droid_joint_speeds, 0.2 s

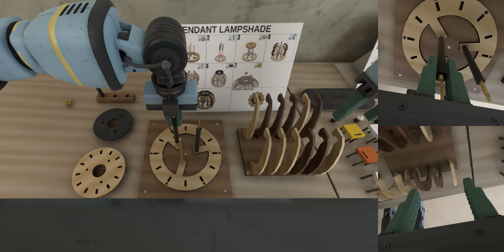R joints 5 120 23 123 114 -75 41, 391 -357 249, 0 0 -100, 0 -100 0, 60. L joints 119 21 -93 107 -87 88 -94, 433 39 164, -1 0 -100, 1 -100 0, 13. Torso joints 418. Base. Head 0 57. Camera 178 0 532, 54 0 -84, 0 -100 0

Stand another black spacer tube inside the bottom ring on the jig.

[-0.05, 0.01, -0.01, 0.00, -0.02, 0.03, 0.00, 0.45, -0.22, -0.01, -0.17, -0.01, -0.25, -0.18, 0.01, 1.00, 0.010, 0.000, 0.000, 0.00, 0.00, 0.00]
